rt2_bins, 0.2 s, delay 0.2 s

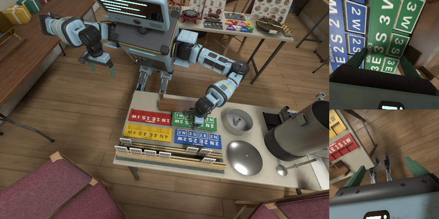R 409 -140 242, 0 0 -100, 0 -100 0, 110. L 413 430 42, -14 -3 -99, -97 -18 15, 93. Base. Camera 923 343 833, -55 -12 -83, -30 95 6

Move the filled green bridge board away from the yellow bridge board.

0 128 128 128 128 128 128 0 125 131 121 132 112 127 47 128 128 128
